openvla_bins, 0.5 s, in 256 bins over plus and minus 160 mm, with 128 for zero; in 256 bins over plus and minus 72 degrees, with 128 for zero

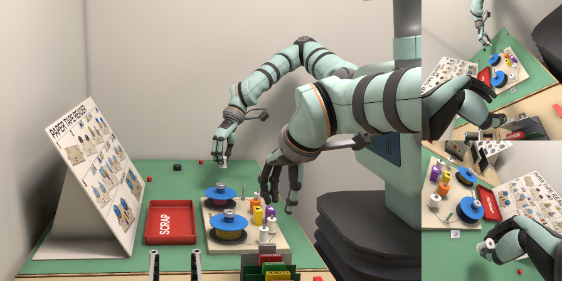R 35 54 1168, -4 97 26, -67 16 -72, 10, tips 13 28 104, 20 52 105, 6 49 106. L 117 103 690, -3 97 25, 42 24 -87, 33, tips 13 -17 104, 18 -62 105, 3 -62 105. Base. Camera 438, 3 -97 -25

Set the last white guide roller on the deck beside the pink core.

165 148 76 129 79 116 0 128 128 128 128 128 128 128 128 128 128 128 128 128 128 128 104 128 128 128 128 128 128 128 128 128 128 128 128
